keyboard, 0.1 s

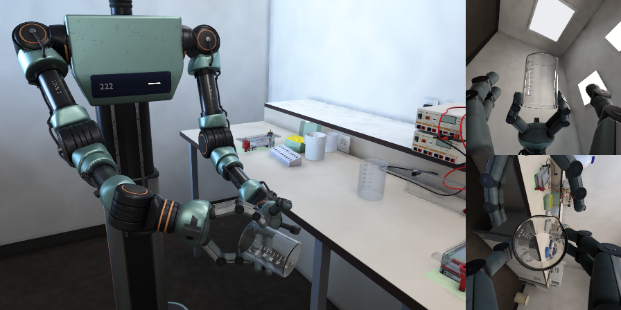R 36 366 613, 96 28 1, 28 -96 9, 63, tips 0 -45 146, 12 35 147, -12 36 147. L 81 389 653, 3 -18 -98, 34 -92 18, 123, tips 0 70 145, 12 -70 146, -12 -70 146. Camera 1468, 0 31 95, 100 1 0

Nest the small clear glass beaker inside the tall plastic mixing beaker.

R> a1 r1 x15 L> d9 f3 w21 k1 q2 j2 x2
